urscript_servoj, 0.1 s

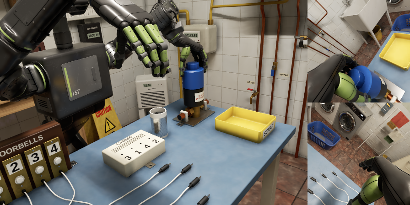R joints 110 30 -63 70 -110 101 -146, 579 -203 321, 0 0 -100, 100 0 0, 96, tips 15 -12 123, 21 106 124, 4 106 125, -13 107 122, -28 104 102. L joints 133 36 -113 108 90 -104 117, 463 218 189, 0 1 -100, -55 -84 -1, 72, tips 15 -3 126, 22 -90 126, 4 -91 125, -12 -88 122, -27 -90 109. Torso joints 284. Base. Camera 888 -551 430, -59 72 -38, 80 60 -9
servoj([1.9210, 0.5275, -1.1033, 1.2191, -1.9243, 1.7687, -2.5458]) # right
rq_move(0) # right
set_thumb([0.015, -0.012, 0.123]) # right
set_index([0.021, 0.106, 0.124]) # right
set_middle([0.004, 0.106, 0.125]) # right
set_ring([-0.013, 0.107, 0.122]) # right
set_little([-0.028, 0.104, 0.102]) # right
servoj([2.3138, 0.6336, -1.9647, 1.8778, 1.5760, -1.8086, 2.0467]) # left
rq_move(63) # left
set_thumb([0.015, -0.003, 0.126]) # left
set_index([0.022, -0.090, 0.126]) # left
set_middle([0.004, -0.091, 0.125]) # left
set_ring([-0.012, -0.088, 0.122]) # left
set_little([-0.027, -0.090, 0.109]) # left
set_torso([0.284])
set_base([0.000, 0.000, 0.0000])

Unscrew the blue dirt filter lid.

servoj([1.9226, 0.5271, -1.1026, 1.2203, -1.9236, 1.7706, -2.5449]) # right
servoj([2.3785, 0.4517, -2.1528, 1.6690, 1.8429, -1.8752, 2.3859]) # left
rq_move(102) # left
set_thumb([0.014, -0.028, 0.126]) # left
set_index([0.020, -0.075, 0.126]) # left
set_middle([0.004, -0.084, 0.125]) # left
set_ring([-0.013, -0.088, 0.122]) # left
